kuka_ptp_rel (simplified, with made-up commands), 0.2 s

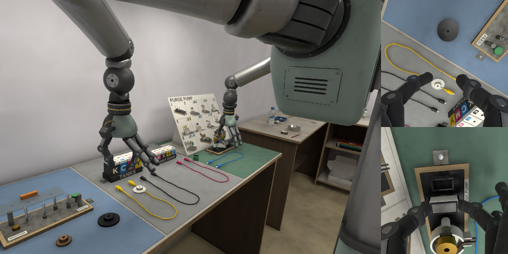R joints 89 54 -120 80 -59 4 -62, 532 -434 44, 0 -1 -100, -100 1 0, 35, tips 0 -27 145, 23 78 145, 0 25 146, -23 78 145. L joints 102 53 -119 115 -69 -1 -2, 462 281 145, 0 0 -100, 88 48 0, 33, tips 0 26 145, 23 -103 129, 0 -25 147, -23 -101 130. Torso joints 827. Base. Camera -55 627 427, 60 -76 -26, -77 -63 7

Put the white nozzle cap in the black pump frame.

R: PTP_REL {A1 0.14, A2 0.18, A3 0.01, A4 0.18, A5 -0.12, A6 -0.04, A7 -0.03}
R: GRIP(36.8)
R: SET_thumb({thumb_x 0.0, thumb_y -13.0, thumb_z 3.0})
R: SET_middle({middle_x 0.0, middle_y 17.3, middle_z 5.0})
L: PTP_REL {A1 0.02, A2 0.03, A3 0.00, A4 0.06, A5 -0.01, A6 -0.02, A7 0.02}
L: GRIP(33.6)
